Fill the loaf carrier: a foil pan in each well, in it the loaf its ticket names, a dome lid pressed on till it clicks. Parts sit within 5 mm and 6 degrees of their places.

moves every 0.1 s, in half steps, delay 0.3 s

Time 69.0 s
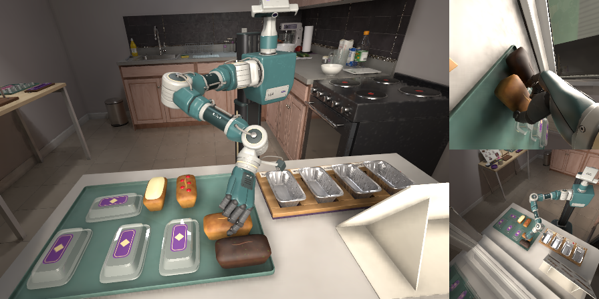C529 R499620362446584493512500401040t515512625i515590626m506544574r490540566l479539560e460551439

Ri500491500
Rt500509499i501492500m500500497r500500497
R500488502t500510499i501492500m500500497r500500497l501501497
R500476502m500500497
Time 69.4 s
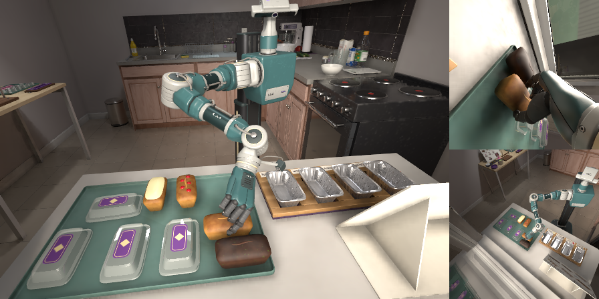C529 R499620362446584494512500401038t515512624i515587625m506544573r490540564l479539558e460551439

R502458502i500491500m500500497r500500497
R506442504500498500500m500500497r500500497l500500498
R517426510500494500500
R535420517500488500500m500500497r500501497l500500498
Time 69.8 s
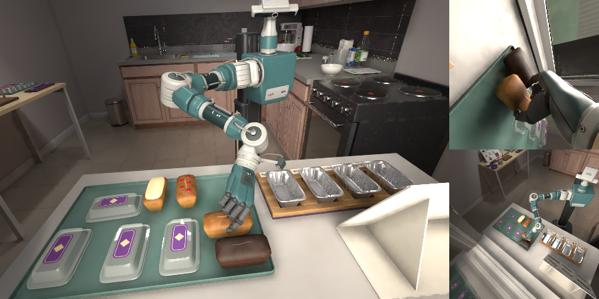C529 R499617361446584494512500401036t515514624i515586625m506544569r491540561l479540555e459551440

R568430528500478500500e506480497
R597446538500468500500t500509500i500492500m500500497l500501498e515478489
R613466546500462502500e521484484
R616484548500460502500t501509499m500501498r499501499e530486478
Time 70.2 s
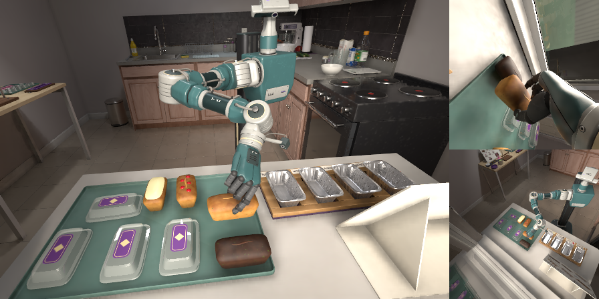C529 R504602363447584490519500402035t515515624i515585626m506544566r491540558l479540553e458549441

R618494548500458500500e534486477
R618496546500458498500e540484475
R618498546500460500500t500507499i501491499r500502499l500501500
R618498548500460500500
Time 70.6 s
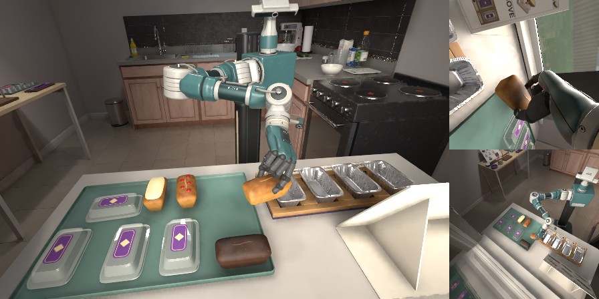C529 R529596372451584475546500411033t516516624i515584626m506544563r490541557l479541551e463545437

R618498548500458498500
R616496546500458498500e556488475
R616498546500460500500e560486475
R618498546500460500500e566492476
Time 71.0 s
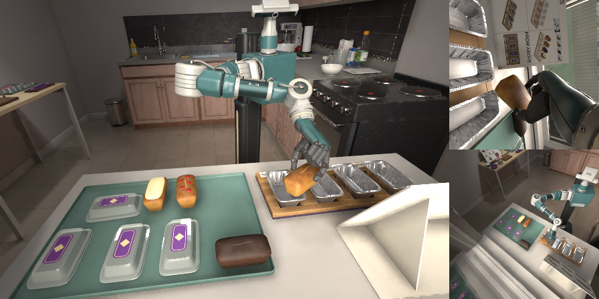C529 R555596381461584462571501429033t516517624i515583625m506545563r490543556l478542551e474542431

R618498546500458498500e568494480
R617496546498458498500e568490484
R615496546498458498500
R615496546500460498500t499509499i500492500
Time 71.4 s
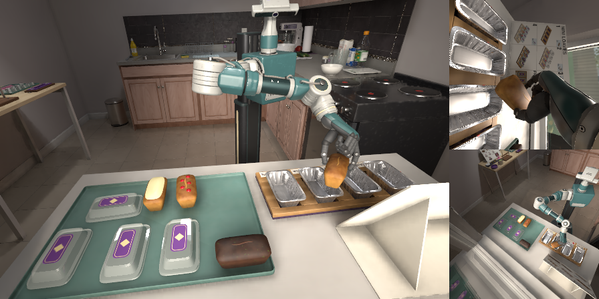C529 R581596391474584452589501454032t516517624i515583625m506545563r490543556l478542551e488539425

R615498544500460500500
R611500542500460500500e577496497
R597504536500464498500
R584506531500470498500
